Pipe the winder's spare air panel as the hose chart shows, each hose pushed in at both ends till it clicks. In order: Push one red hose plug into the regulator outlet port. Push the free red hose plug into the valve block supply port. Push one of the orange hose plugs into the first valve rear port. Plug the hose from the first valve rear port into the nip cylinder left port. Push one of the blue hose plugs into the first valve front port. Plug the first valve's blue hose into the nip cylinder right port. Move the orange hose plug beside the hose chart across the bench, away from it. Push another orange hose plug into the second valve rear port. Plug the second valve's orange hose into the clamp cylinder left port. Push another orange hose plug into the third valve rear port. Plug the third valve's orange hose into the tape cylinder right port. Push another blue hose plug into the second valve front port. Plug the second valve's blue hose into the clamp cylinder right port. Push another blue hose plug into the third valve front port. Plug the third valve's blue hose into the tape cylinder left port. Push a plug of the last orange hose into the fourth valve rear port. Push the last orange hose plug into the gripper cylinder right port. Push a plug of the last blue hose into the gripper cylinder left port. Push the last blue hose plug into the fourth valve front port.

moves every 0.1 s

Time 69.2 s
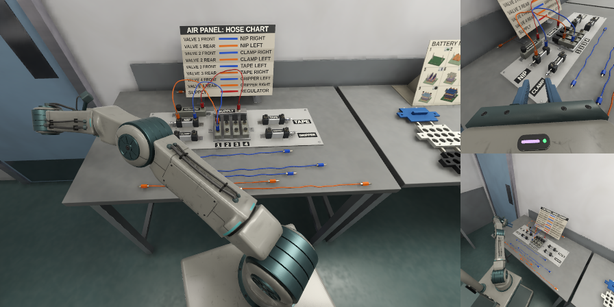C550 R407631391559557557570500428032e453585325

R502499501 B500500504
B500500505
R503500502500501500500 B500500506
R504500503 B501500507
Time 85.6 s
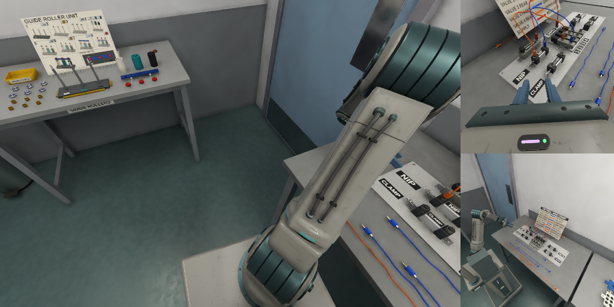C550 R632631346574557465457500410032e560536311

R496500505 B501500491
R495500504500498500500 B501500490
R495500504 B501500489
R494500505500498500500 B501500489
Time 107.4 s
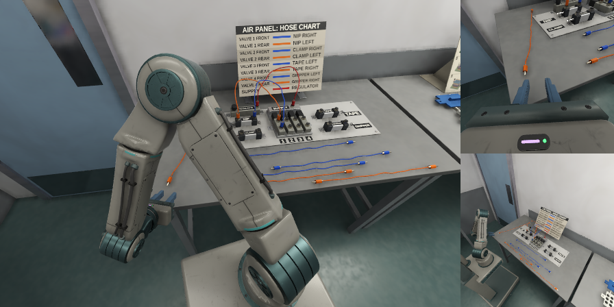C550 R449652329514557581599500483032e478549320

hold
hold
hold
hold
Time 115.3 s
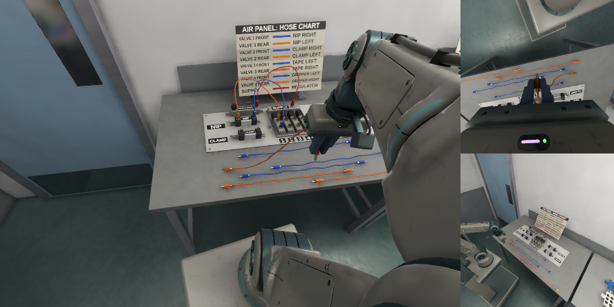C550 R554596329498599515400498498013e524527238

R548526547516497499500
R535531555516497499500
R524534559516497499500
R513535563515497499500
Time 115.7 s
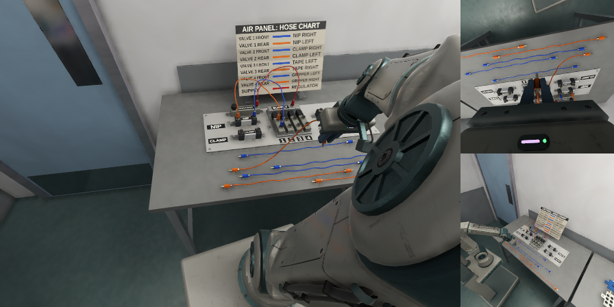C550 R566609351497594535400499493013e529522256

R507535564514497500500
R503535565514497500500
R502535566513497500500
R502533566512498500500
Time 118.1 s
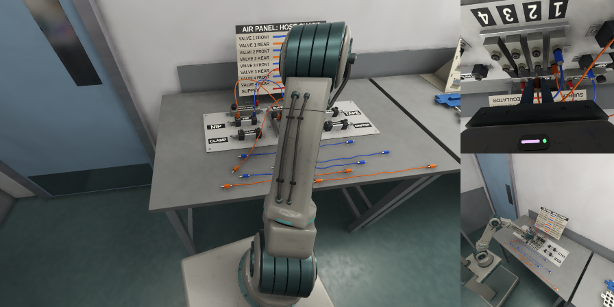C550 R564643425490575565401499486013e534541330

R495511505
R496514505
R499512502
R501510500
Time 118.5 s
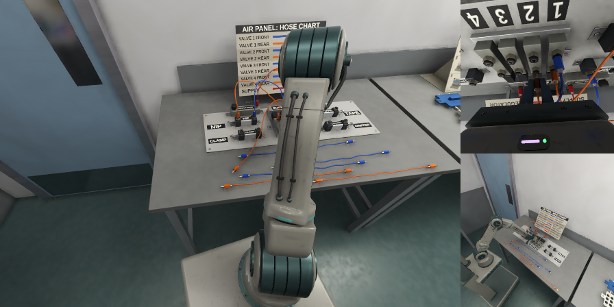C550 R562648426490575565401499486013e534544333

R500510499
R499511500
R499514500
R499516500
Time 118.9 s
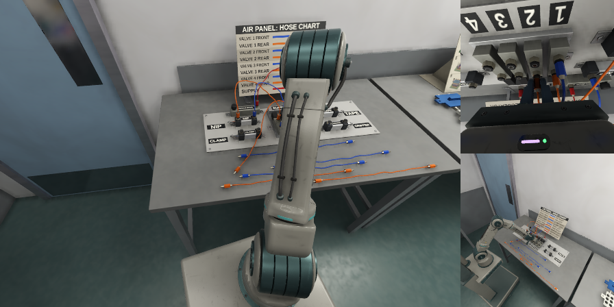C550 R563650427491574566401500486013e535545335

R499520500
R499519500
hold
R499515500497500499500
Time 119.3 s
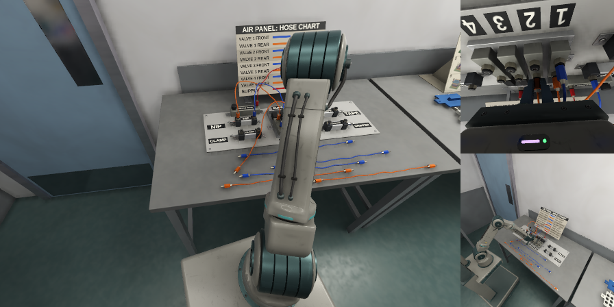C550 R563651427490573567401500486013e536546336

hold
hold
hold
R499507500
R499500500
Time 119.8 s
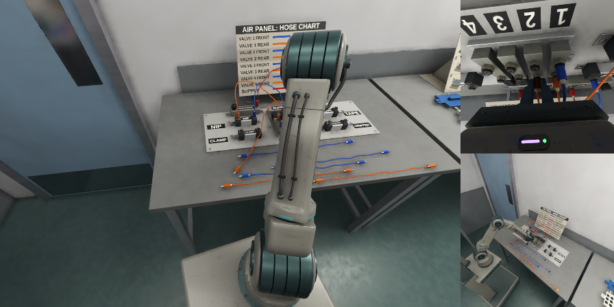C550 R563651427491573567401500486013e536545335

R499498500
hold
hold
hold
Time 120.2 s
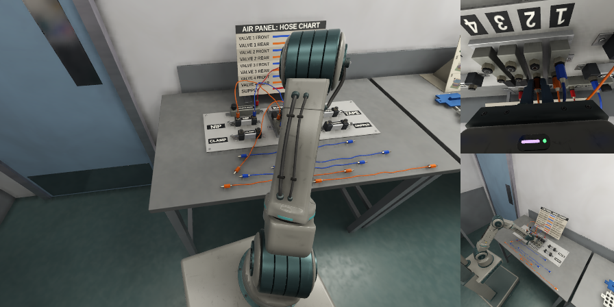C550 R563651426491575565401500486013e535545334

R499498499500500500511
hold
hold
hold
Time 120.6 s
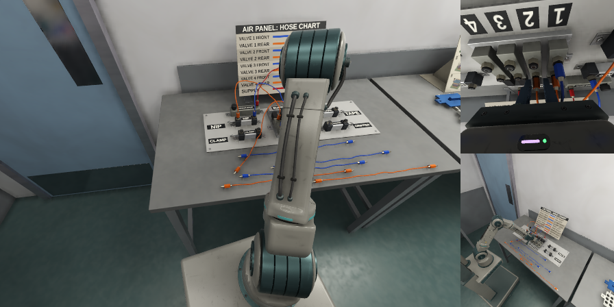C550 R562650426491575565401500486024e535545334

hold
hold
R502489491500500500506
R503477479
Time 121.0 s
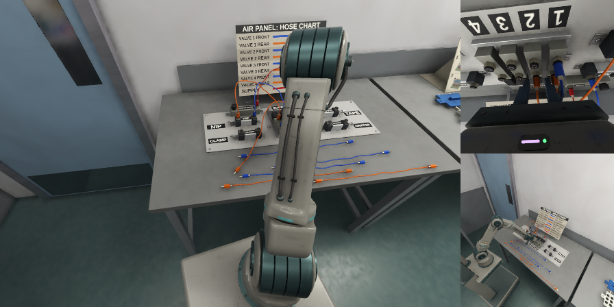C550 R563648424491575565401500486030e535544332

R505468464
R504470454498500501500
R498477450490504500500
R489485449483508499500
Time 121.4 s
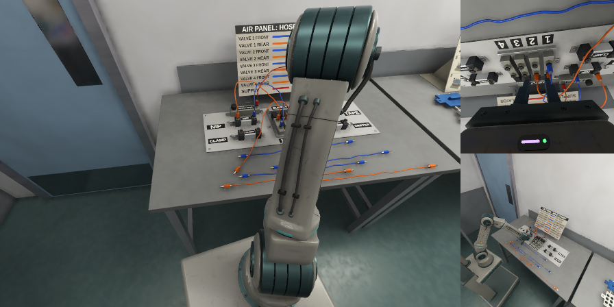C550 R563637406493580559401499490030e532533317

R481491455478510498500
R476495463476511499500
R472497470475511500500
R466498472473512500500
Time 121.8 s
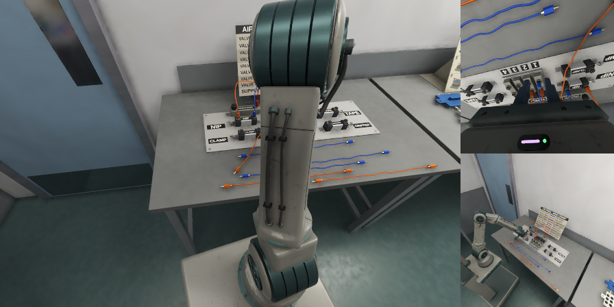C550 R553635391500595531400498504030e519529309

R463498472470514501500e461510512
R461499473469515503500e464515520
R461500475469515505500
R461501476469515507500
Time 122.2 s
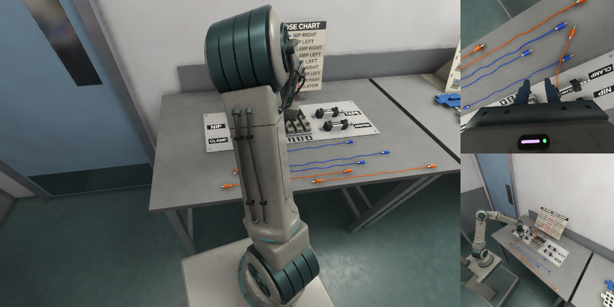C550 R537634380497599490403499524030e506534315

R459502476469514508500
R457505476469514510500
R456509475470514512500
R456516474472514513500
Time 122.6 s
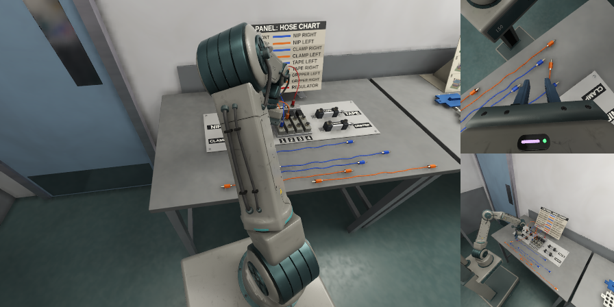C550 R520637370478585453410500543030e501542327

R456523475474514513500e492529531
R464530479479511512500e492530530
R475534485484508510500
R486532491491505506500
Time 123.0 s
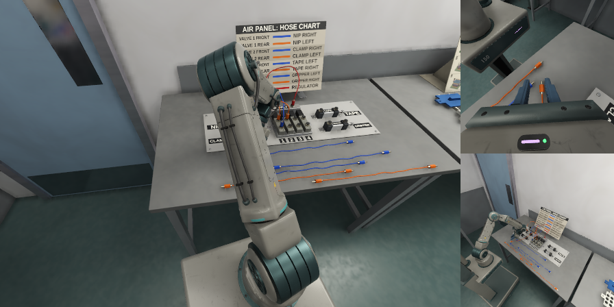C550 R508649362459565437416500555030e499553338

R493527496
R497516499
hold
hold
hold
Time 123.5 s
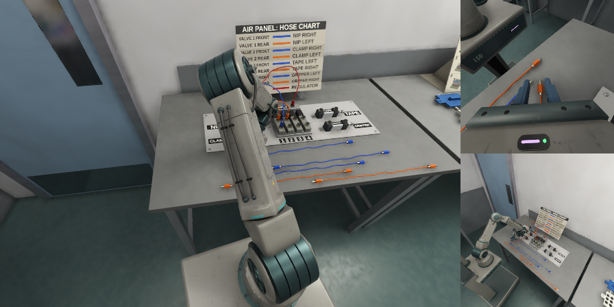C550 R506654362457564436417500556030e498558342

R497510501500501500493
R495520502500502500500
R496524501
R498520501
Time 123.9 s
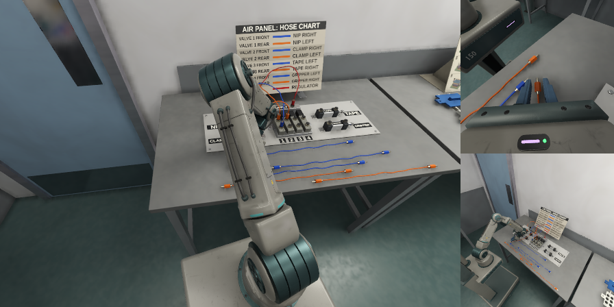C550 R505661362456564437418500557023e498562345

R500514500
R500510500
R500506500
R500503500500500500477
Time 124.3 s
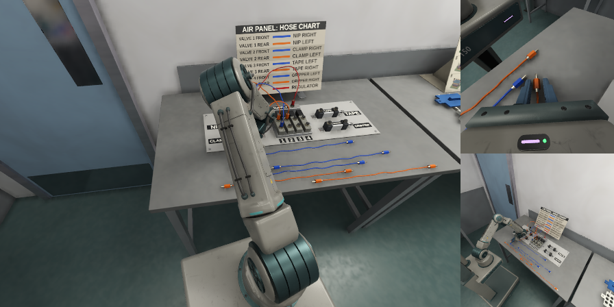C550 R505664362456564437418500557023e498564347

hold
hold
hold
hold
hold
